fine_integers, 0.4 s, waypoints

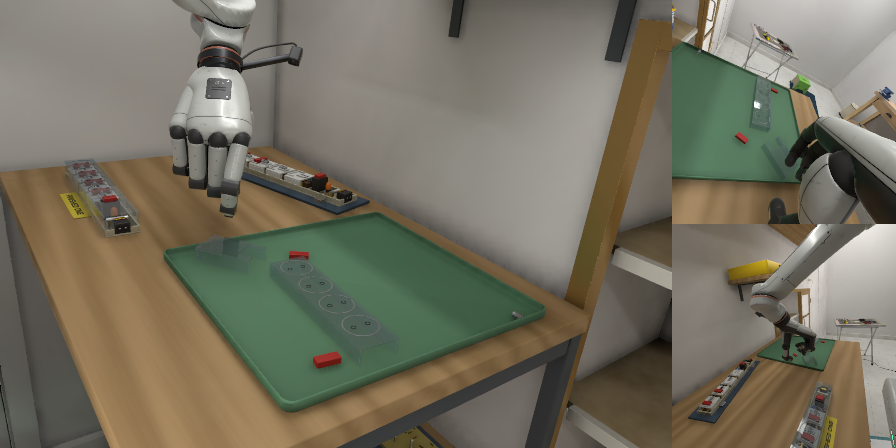R 506 -29 61, 1 1 -100, -43 -90 -2, 33, tips 22 29 161, 22 105 163, 9 62 106, -14 57 94, -30 55 85. Camera 207 -762 365, 51 77 -38, 85 -53 8
50612,-2946,6078,-30487,6962,-83,3302,2157,2889,16118,2185,10477,16275,889,6164,10562,-1425,5717,9357,-3010,5536,8504

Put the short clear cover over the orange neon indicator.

46592,-7364,4856,-28105,13838,186,3312,2121,2859,16111,2141,10458,16265,878,6158,10511,-1436,5724,9346,-2961,5544,8506
